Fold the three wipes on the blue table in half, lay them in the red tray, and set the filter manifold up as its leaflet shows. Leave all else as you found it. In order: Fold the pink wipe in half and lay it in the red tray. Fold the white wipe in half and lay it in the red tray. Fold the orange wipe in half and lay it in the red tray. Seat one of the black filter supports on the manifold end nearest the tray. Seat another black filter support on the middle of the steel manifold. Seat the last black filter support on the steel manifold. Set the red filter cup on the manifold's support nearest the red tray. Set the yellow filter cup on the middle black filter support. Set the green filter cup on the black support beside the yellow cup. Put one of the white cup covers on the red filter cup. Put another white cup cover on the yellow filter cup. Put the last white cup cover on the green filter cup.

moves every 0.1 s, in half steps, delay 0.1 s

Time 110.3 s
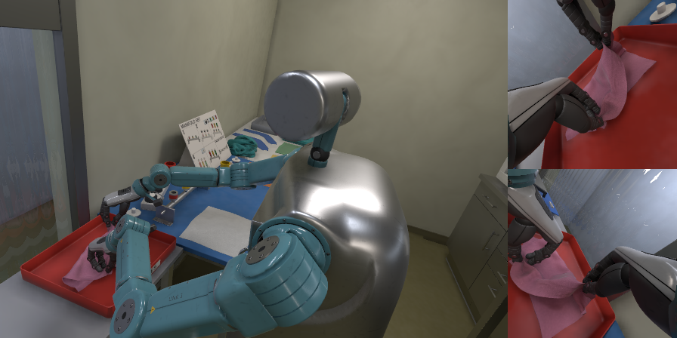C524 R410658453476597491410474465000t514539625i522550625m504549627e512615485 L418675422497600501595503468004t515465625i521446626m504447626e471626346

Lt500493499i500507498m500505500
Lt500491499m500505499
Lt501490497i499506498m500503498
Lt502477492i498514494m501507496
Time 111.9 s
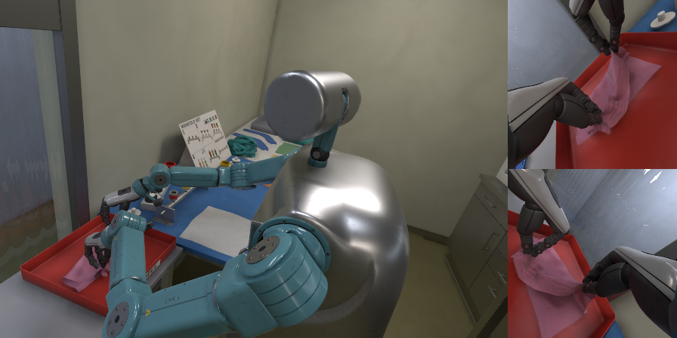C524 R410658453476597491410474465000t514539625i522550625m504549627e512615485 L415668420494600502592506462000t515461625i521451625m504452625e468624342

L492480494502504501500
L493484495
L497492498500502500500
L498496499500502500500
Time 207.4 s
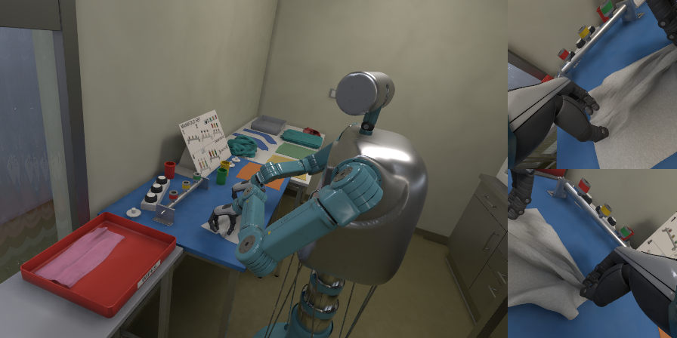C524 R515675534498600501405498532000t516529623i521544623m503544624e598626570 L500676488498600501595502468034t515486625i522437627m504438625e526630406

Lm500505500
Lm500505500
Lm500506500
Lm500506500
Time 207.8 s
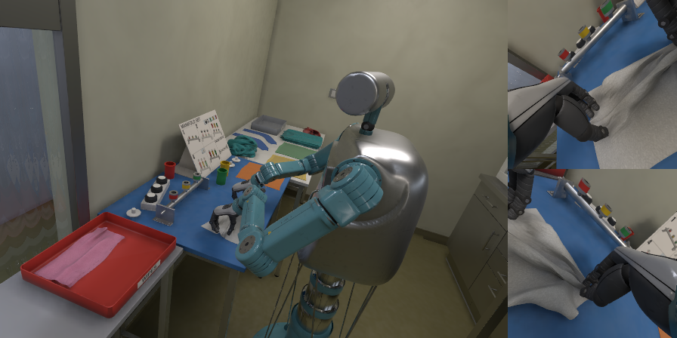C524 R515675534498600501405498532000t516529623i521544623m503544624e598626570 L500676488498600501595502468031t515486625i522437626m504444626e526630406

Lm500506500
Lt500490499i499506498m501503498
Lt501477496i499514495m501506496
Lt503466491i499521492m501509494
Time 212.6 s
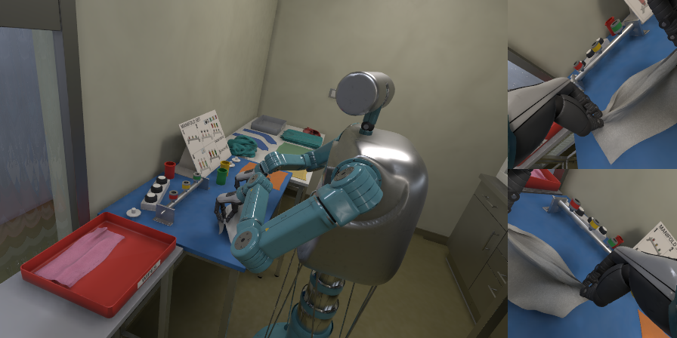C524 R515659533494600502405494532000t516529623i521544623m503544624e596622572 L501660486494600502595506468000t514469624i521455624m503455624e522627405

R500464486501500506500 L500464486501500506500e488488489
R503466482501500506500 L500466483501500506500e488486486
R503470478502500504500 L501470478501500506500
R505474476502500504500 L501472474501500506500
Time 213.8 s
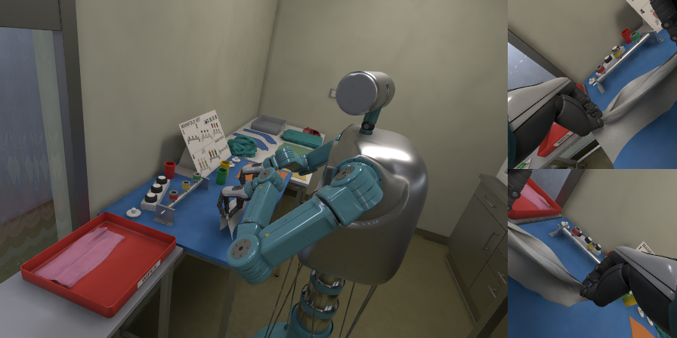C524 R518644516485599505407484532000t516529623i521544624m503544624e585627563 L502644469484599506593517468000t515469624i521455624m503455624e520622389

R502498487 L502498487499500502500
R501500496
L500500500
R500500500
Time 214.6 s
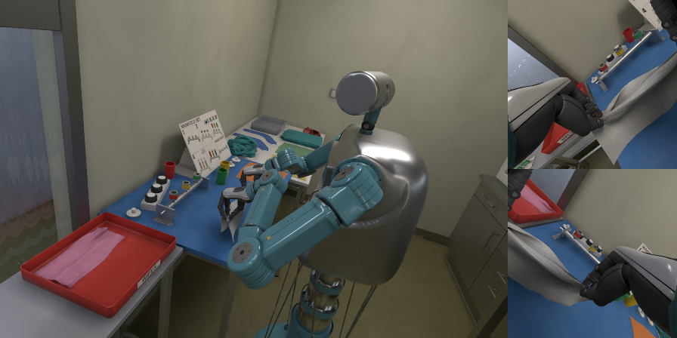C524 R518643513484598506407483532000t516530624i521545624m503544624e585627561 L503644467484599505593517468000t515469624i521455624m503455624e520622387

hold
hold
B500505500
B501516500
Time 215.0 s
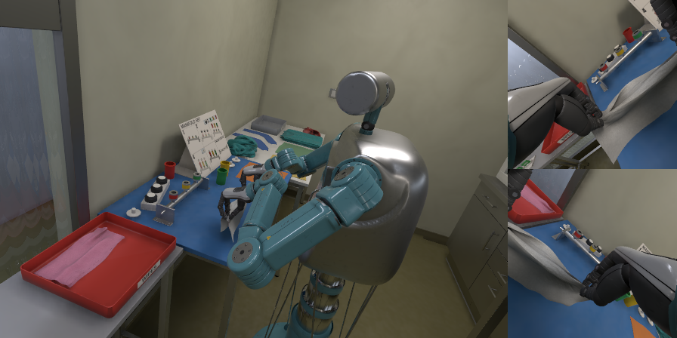C524 R518643513484598506407483532000t516530624i521545624m503544624e584627560 L503643467484599505593517468000t515469624i521455624m503455624e520622387

B503530501
B504543501
B505553501
B505558501
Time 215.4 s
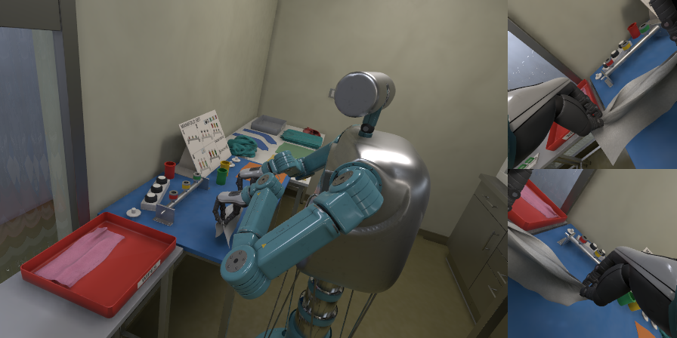C524 R512643500484598505407483531000t516530624i521545624m503544624e577627545 L497644453484599505593517469000t515469624i521455624m503455624e513622371

B505558501
B505554501
B504546501
B503534501
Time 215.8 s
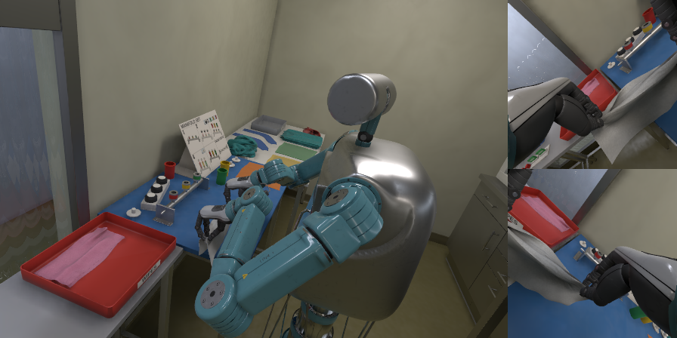C524 R502643477484598506407483531000t516530624i521545624m503544624e567627523 L486644430484599506593517469000t515469624i521455624m503455624e504622349

B502519501
B502508500
B505509500
B512520500
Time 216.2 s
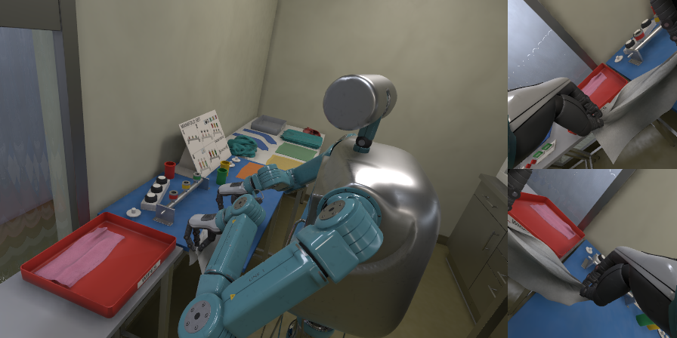C524 R498643470483598505407482531000t516530624i521545624m503544624e564627517 L483643423484598505593517469000t515469624i521455624m503455624e500622343

B519534501
B524545501
B527551501
B528552500
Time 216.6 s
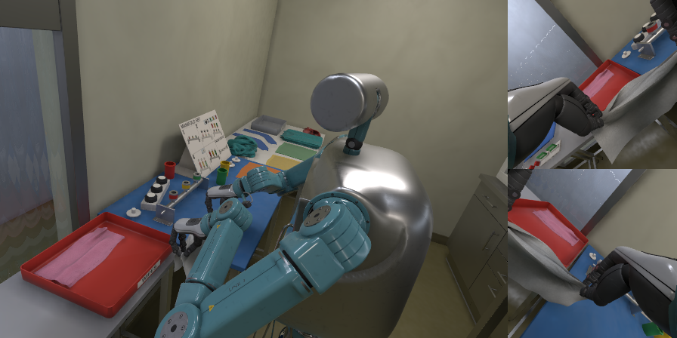C524 R485643457484598505406483531000t516530624i521545624m503544624e549627504 L470644411484599505594517469000t515469624i521455624m503455624e486622329

B527549500
B524542501
B518533501
B511521500
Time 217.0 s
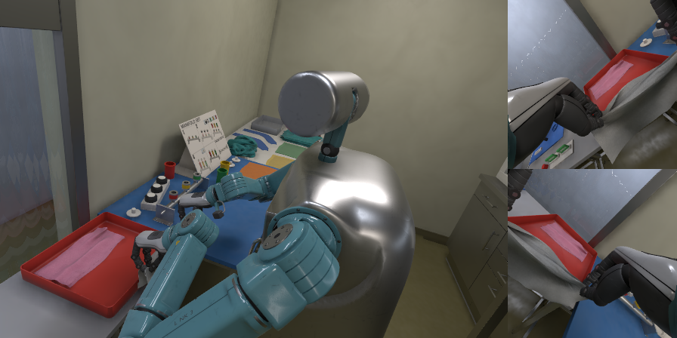C524 R467643441484599506406483531000t516530624i521545624m503544624e532627489 L452644395484599505594517469000t514469624i521455624m503455624e470622314

B505509500
hold
hold
hold
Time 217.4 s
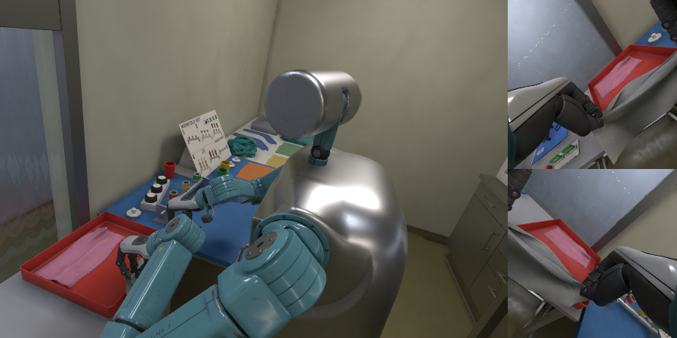C524 R465643439484598506406483531000t516530624i521545624m503544624e530627487 L450643392484599505594517469000t515469624i521455624m503455624e468622313

L500500497
hold
hold
hold
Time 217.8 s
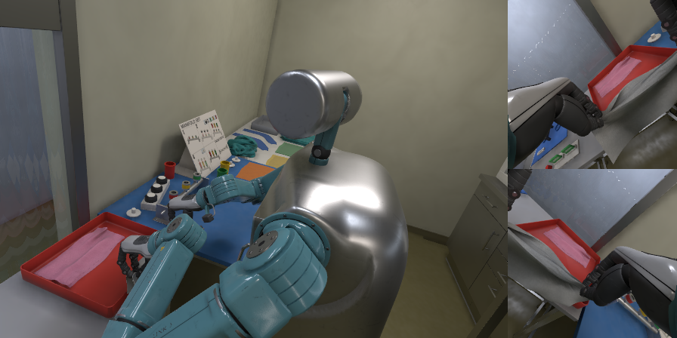C524 R465643439484598505406483531000t516530624i521545624m503544624e530627487 L450643392484599505594517469000t515469624i521455624m503455624e468622313

hold
hold
hold
hold
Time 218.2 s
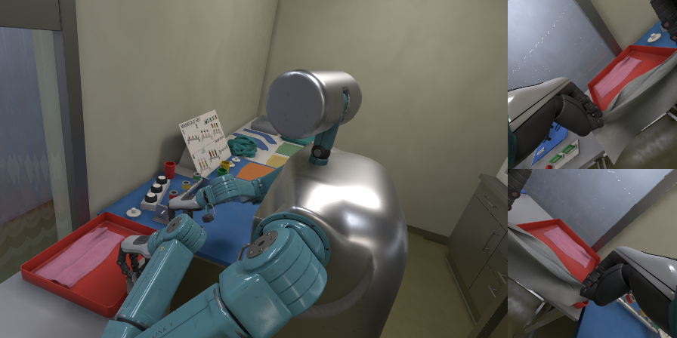C524 R465643439484598506406483531000t516530624i521545624m503544624e530627487 L450643392484599505594517469000t515469624i521455624m503455624e468622313

hold
hold
hold
R500508503 L500508503
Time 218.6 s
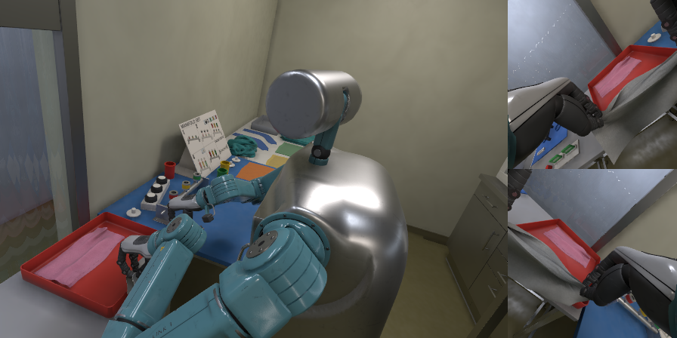C524 R465643439484598506406483531000t516530624i521545624m503544624e530627487 L450643392484599505594517469000t515469624i521455624m503455624e468622313

R501518506 L499518504
R500526507498502499500 L497524508498502499500
R497528508 L494526508
R494528508 L491528509
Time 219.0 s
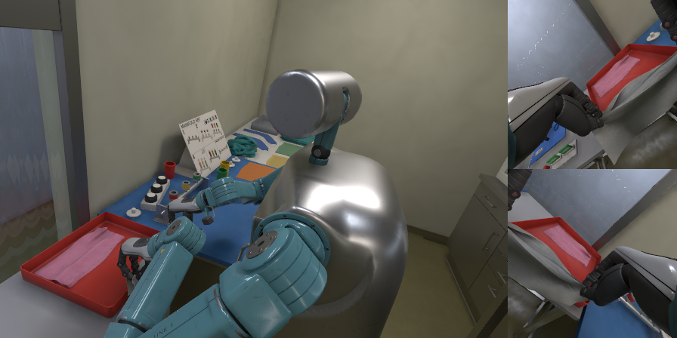C524 R465647440484599505407483531000t516530624i521545624m503544624e533628488 L449647393484599505593517469000t515469624i521455624m503455624e469623313

R491528509500500497500 L488528506501502498500
R487526508 L483526507
R480522508 L477524508500500497500
R470522511 L470522511
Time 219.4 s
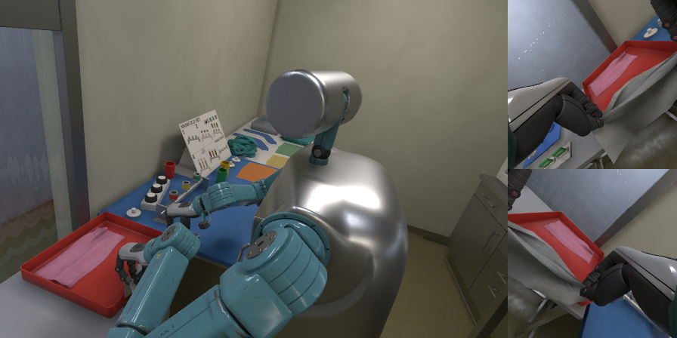C524 R462653441486599505406485531000t516530624i521545624m503544624e535629488 L446654395486599505593515468000t515469624i521455624m503455624e470624312

R462520512498502499500 L464520513
R458518514 L458520514
R455518515500500497500 L455518515500500500500e487490511
R455518515 L455516515500500497500
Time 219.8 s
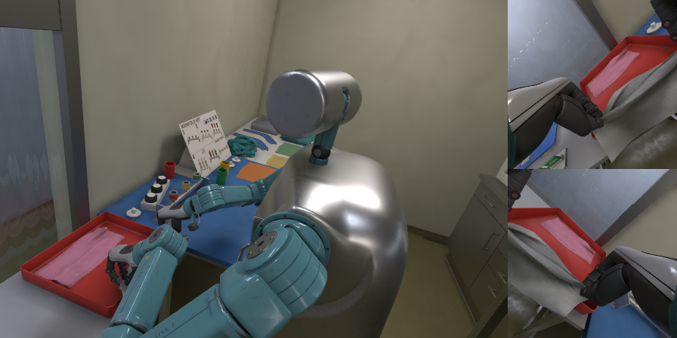C524 R454657444487599504406486532000t516530624i521545624m503544624e532628487 L439657397486599504594514468000t515469624i521455624m503455624e468623314

R455516515e480490500 L458516514
R457516516 L455516515
R456514517500500500500 L455514515
R454514516 L454512516500500500500
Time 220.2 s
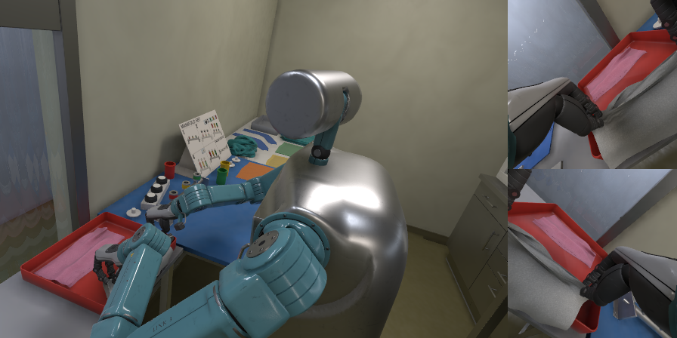C524 R445661447488599504406487532000t516530624i521545624m503544624e527626486 L429661401488599504594513468000t515469624i521455624m503455624e466622318

R454512516 L454512514
R455514515498500499500 L455514515
R455514515 L455514515500500500500
R455512515 L455514515500500497500
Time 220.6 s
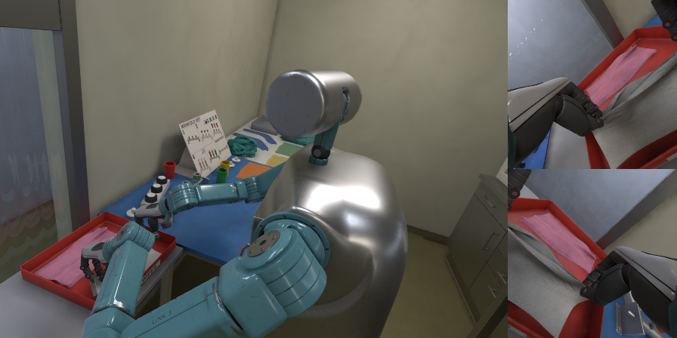C524 R435664450489599504406488532000t516530624i521545624m503544624e523625484 L420664404488599504594512468000t515469624i521455624m503455624e465621323

R457512516500500500500 L455512515
R457510516500500497500 L458512514
R458512514 L458510514498500499500e487486525
R461512514498500499500 L461512514500500497500e489484526
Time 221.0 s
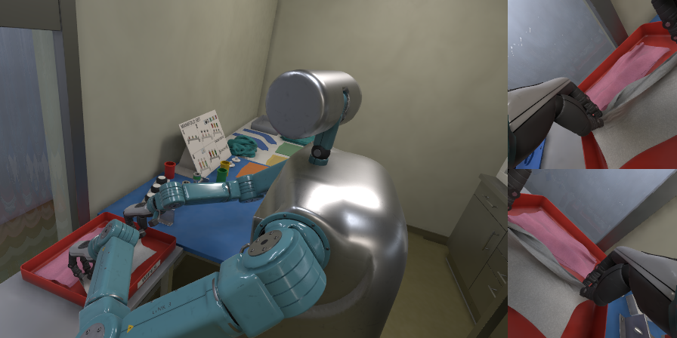C524 R426666454490599503406490532000t516530624i521545624m503544624e517623481 L411666407490599503594511468000t515469624i521455624m503455624e462619328

R465512512498500499500 L464512513
R467510511 L470514511
R473514510501500498500 L473514507498500499500
R477516508 L475514507
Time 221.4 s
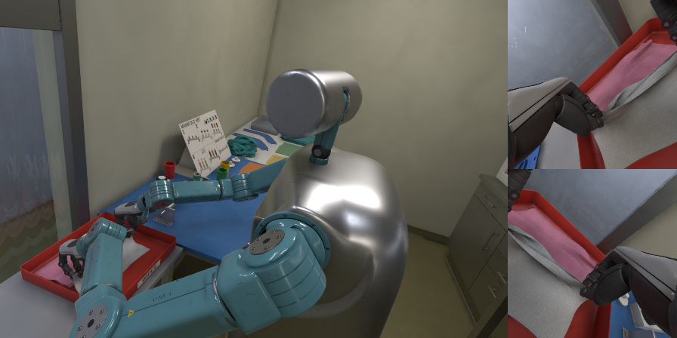C524 R419669456491600503406491532000t516530624i521545624m503544624e513621477 L403669409491600503594509468000t515469624i521455624m503455624e461617334

R481518506500500500500 L481516506
R485518504 L485518504
R489516505 L488516503
R493510503 L493510503
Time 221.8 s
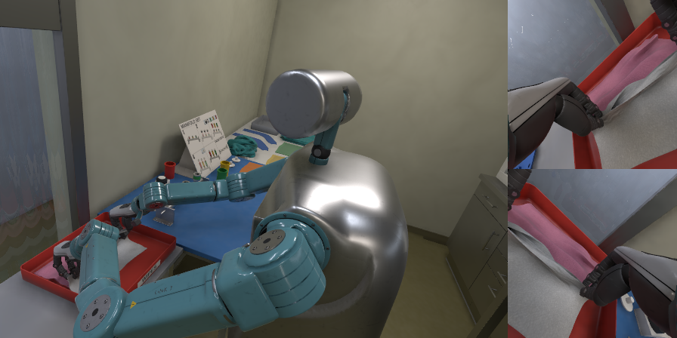C524 R415672457492600503406491532000t516530624i521545624m503544624e510620475 L399672411492600502594508468000t515469624i521455624m503455624e461617338

hold
hold
hold
R499498502t502527490i498485492m502495497 L497502500t504471488i497516491m502506496
R496498502t500514496i500502499m501506500 L497500500t502486496i499499499m501494500
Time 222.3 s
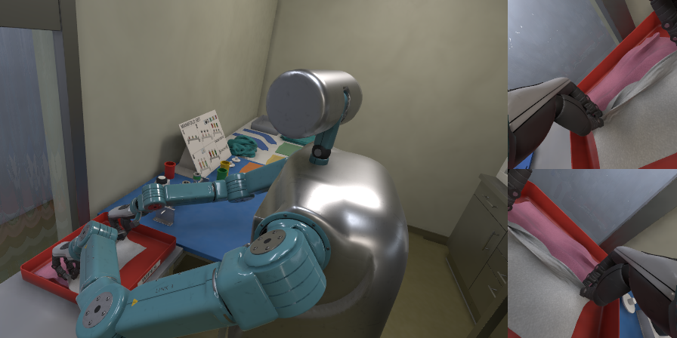C524 R414673458492600503406491532000t516530624i521545624m504545624e510620474 L399673411492600502594509468000t515468624i521454624m503455624e461617338

R496496502t499498500i500521502m499523502 L496498502t501504500i500478503m499479502
R496496502t499491501i500522501m500522501 L494496501t500511501i500473502m500479501
R496494502t499486501i500526500m500523500 L494494501t499516502i500475500m501477500
R494494501t499491501i500514500m501511500 L496494502t499510501i500489499m501488500
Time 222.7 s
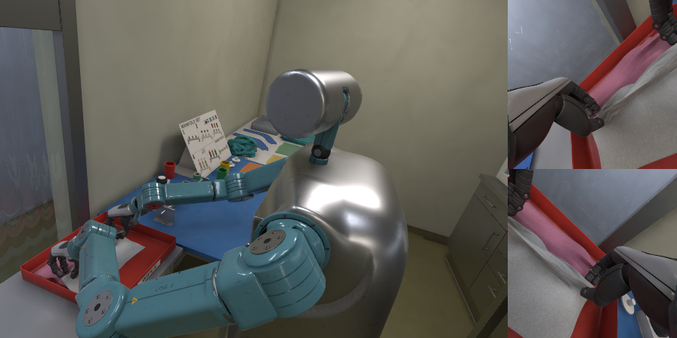C524 R414672458492600503406491532033t515522624i521570625m504571625e510620474 L398672411492600502594509468034t515477625i521427626m504430625e461616339

R494494501i500506500m500505500 L496496502i500498499
R494496501 L496496502
R496496502 L494496501
R496496502 L496496502m500501500
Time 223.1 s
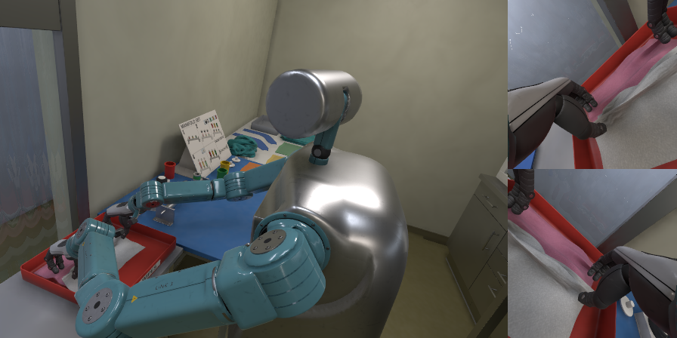C524 R413671458492600503406491532037t515521624i521573625m504573625e509619474 L397671411492600502594509468037t515479624i521427625m504427626e461616339

R496496502 L496496502
L496498502
R498498499 L497498500
R498500499
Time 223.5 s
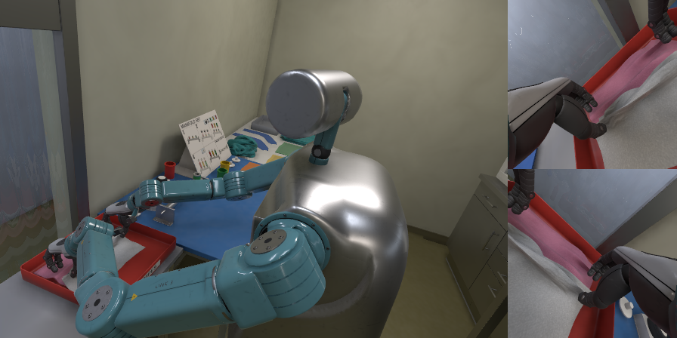C524 R412671458492600503406491532037t515521624i521573625m504573625e508619474 L396671412492600502594509468037t515479624i521427625m504428626e461615340

hold
R500500500
hold
hold
hold
L502500501
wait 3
R502488501t500494500i500506500m500506500 L501488498t500505500i500495500m500494500
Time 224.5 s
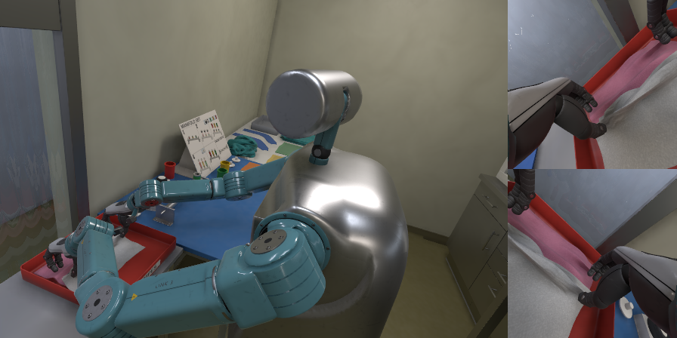C524 R412671458492600503406491532037t515521624i521573625m504573625e508619474 L396671412492600502594509468037t515479624i521427625m504428626e461615340

R504476501498500499500t500489500i500511500m500511500e498490516 L502476497t500510500i500490500m500489500
R507468500500500497500 L505468496500500497500
R511468498500500497500 L508468496
R516470494500498497500 L515470493500500497500
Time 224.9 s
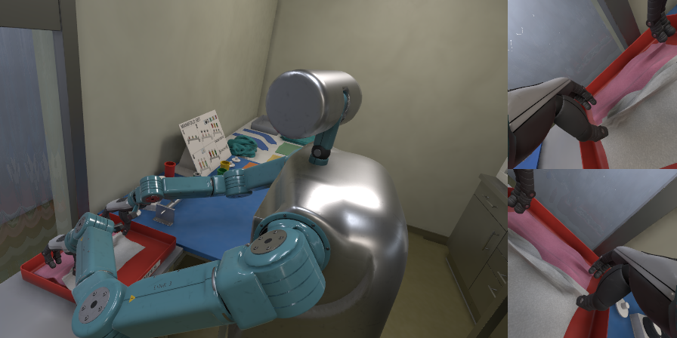C524 R413666458493600502406492532056t515511624i521583625m504583625e508617477 L397666411493600502594508468055t515488624i521418625m504418626e459614338

R525474493500500497500 L521474491498500496500
R534478490498500496500 L531478488
R538480488 L539480486500500497500e496498470
R542484486500500497500 L543484484500500497500
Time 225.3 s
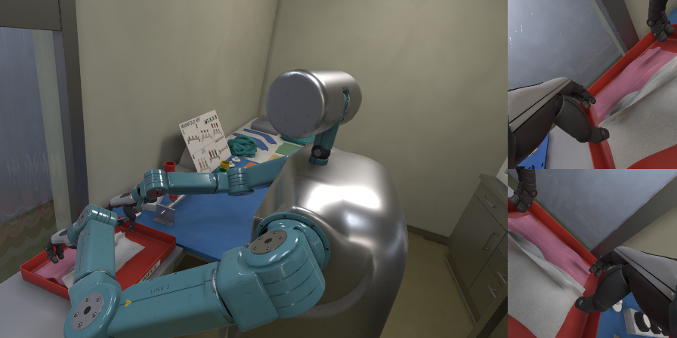C524 R419661457495600501406494532059t515510624i521583625m504584625e512618481 L403661409494600502594506468057t515489624i521417625m504417626e459614332

R543488484500500497500 L545488485500500497500
R542494486 L544494487
R534496487500500497500 L535498488500500497500
R520500492 L519500494
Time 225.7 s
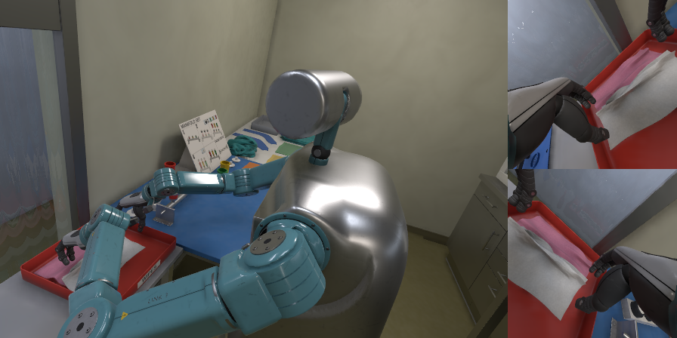C524 R428658454496600501405495532059t515510624i521583625m504584625e516620483 L412658406496600502595505468057t515489624i521417625m504417626e460615327

L507500497498500499500
L500500500
hold
hold
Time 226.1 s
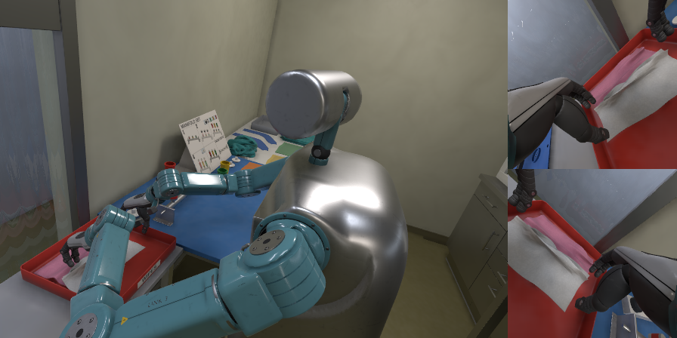C524 R429658453497600501405496532059t515510624i521583625m504584625e516620483 L413658406496600501595504468057t515489624i521417625m504417626e460616327

R513498499t500505500i500495500m500495500 L513498499t500498500i500501500m500501500
R527494497 L528494498t501490499i500505499m500503499
R541492495m500495500 L542492496t500496500i500502500m500502500
R549490493t501509499i500496500m500498499e525502523 L550490496t501494500i500504500m500503500
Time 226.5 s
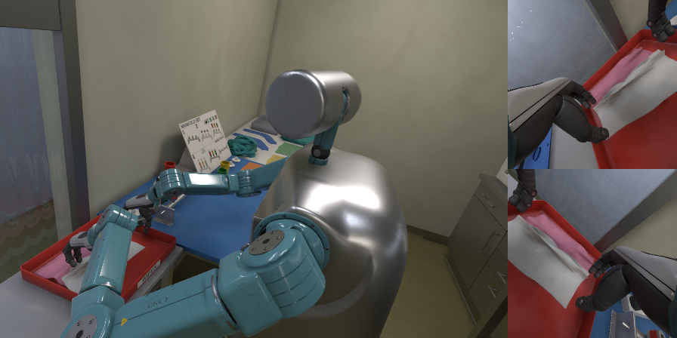C524 R433657453496600501405496532051t515514624i521579625m504580625e519621485 L417657405496600501595504468050t515484624i521420625m504419625e461617325

R555490495t500501500i500499500m500499500 L555490495500500497500t501484497i499511499m500507499
R560490496500500497500t501509499i500494500m500496500 L558488495t500499500i500501500m500501500
R562488493t500497500i500501500m500500501 L561488494t499505500m500501500
R559486493 L561488494i500495501e505504493
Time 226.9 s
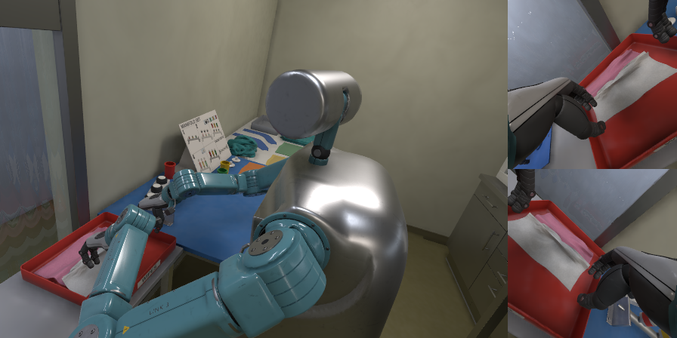C524 R445655451497600501405497532041t516520624i521575625m504577625e526622490 L429655404497600501595503468038t516476623i521425625m504422625e463619323

R556488493m500502500 L558490495
R552490496500500497500 L552490496498500499500
R545492495 L544492497
R535494496 L534492497
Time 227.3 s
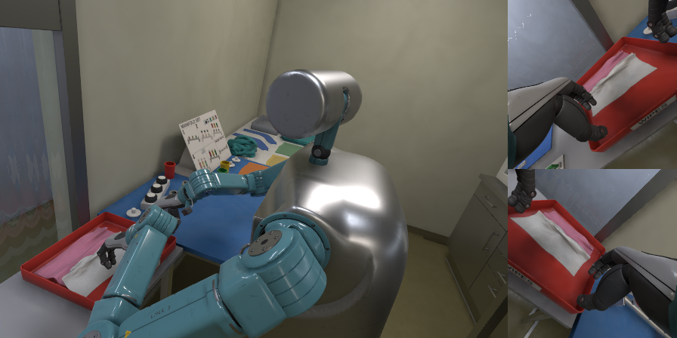C524 R456653450498600501405497532048t515516624i521578625m504578625e531623493 L441653403497600501595503468047t515484624i521422626m504422625e464620323

R518498498 L520496500
hold
hold
hold
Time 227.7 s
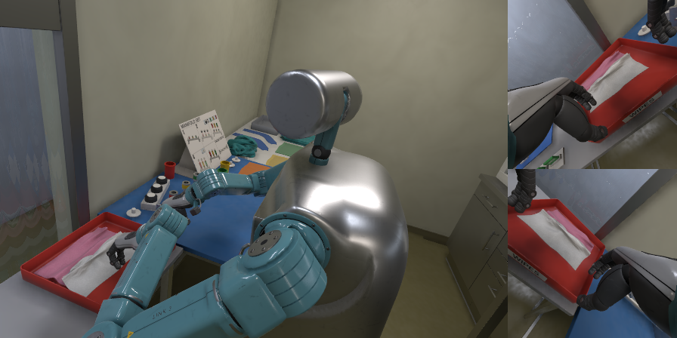C524 R460652450498600501405498532048t515515624i521578625m504578625e533623494 L444652403498600500595502468047t515484624i521422626m504422625e465621323

hold
B498496500
B494487500
B488474499
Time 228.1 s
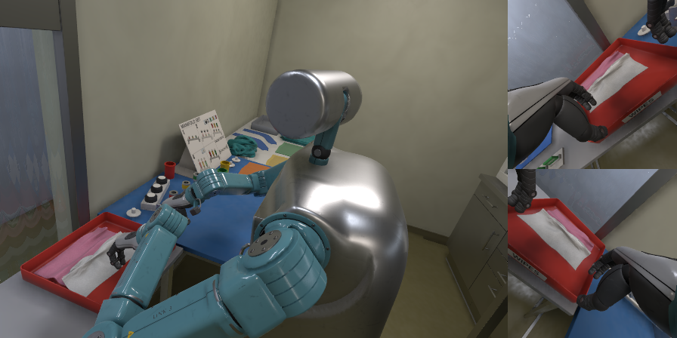C524 R461652451498600501405498532048t515515624i521578625m504578625e534623495 L445652404498600501595502468047t515484624i521422626m504422625e466621325

B482462499
B478453499
B475448499
B475447499
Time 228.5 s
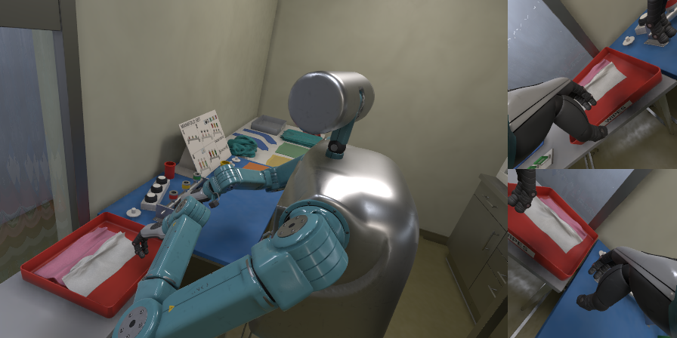C524 R476652467498600501405498533048t515515624i521578625m504578625e549623511 L460652420498600500595502467047t515484624i521422626m504422625e481621340

B476450499
B479456499
B484466499
B490478499
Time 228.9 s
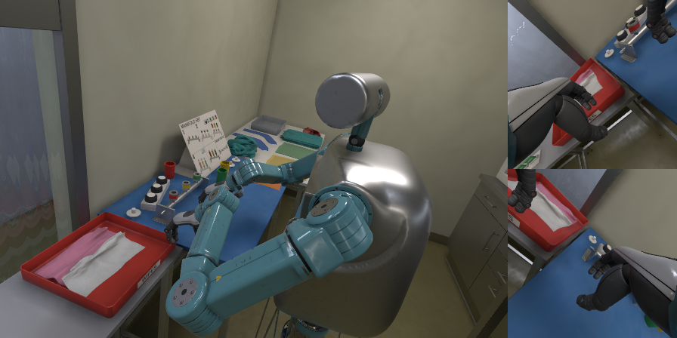C524 R492652483498600501406498533048t515515624i521578625m504578625e565623526 L476652437498600500594502467047t515484624i521422626m504422625e495621356

L496502495501500498500 B496490499
B499492500
R498500496 B499481500
B497466499
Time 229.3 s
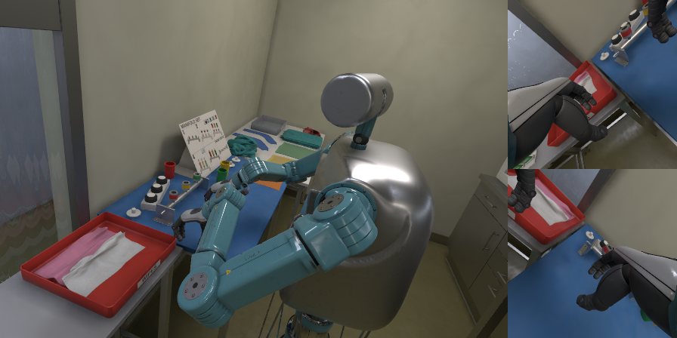C524 R494652487498600501406498533048t515515624i521578625m504578625e568623531 L478652440498600501594502467047t515484624i521422626m504422625e499621361

B495453498
B493444498
B493440499
B494442499
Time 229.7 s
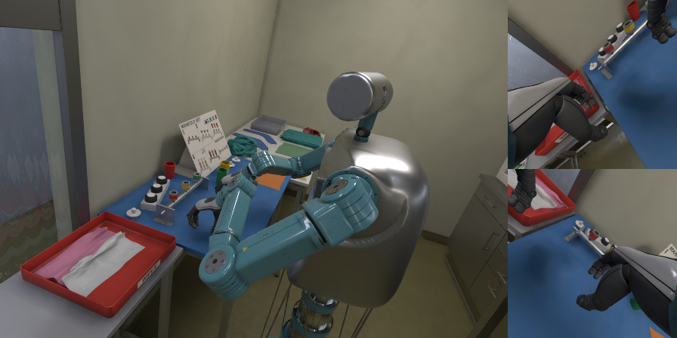C524 R505652509498600501406498533048t515515624i521578625m504578625e578623552 L489652462498600501594502467047t515484624i521422626m504422625e508621382

B494448499
B495457499
B497469499
B499483499
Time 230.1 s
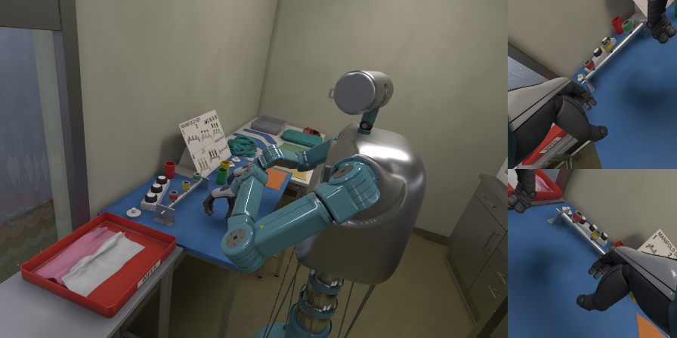C524 R514652528498600501406498534048t515515624i521578625m504578625e587623570 L498652481498600500594502466047t515484624i521422626m504422625e516621400

L497500498 B500494500
B500494500
B500486500
B500476499
